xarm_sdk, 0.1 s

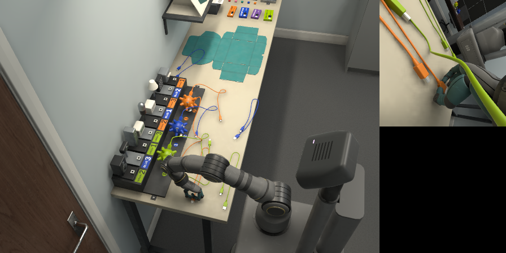R 403 -50 -2, 1 25 -97, -100 1 0, 5, tips 14 26 90, 15 51 91, 5 36 62. Base. Camera 91 718 1491, 23 -60 -77, -96 -28 -7
arm.set_servo_cartesian([402.6, -49.5, -1.8, -179.8, 14.6, -90.3])
arm.set_gripper_position(58)
arm.move_thumb(14.4, 25.6, 90.1)
arm.move_index(15.1, 51.0, 90.7)
arm.move_middle(5.3, 36.4, 61.9)
base.move(0.0, 0.0, 0.0)

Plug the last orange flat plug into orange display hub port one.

arm.set_servo_cartesian([403.3, -49.4, -2.4, -179.8, 14.7, -90.3])
arm.set_gripper_position(0)
arm.move_thumb(15.4, 35.5, 85.3)
arm.move_index(17.0, 42.2, 86.0)
arm.move_middle(5.3, 36.4, 59.5)
base.move(0.1, 0.1, 0.0)
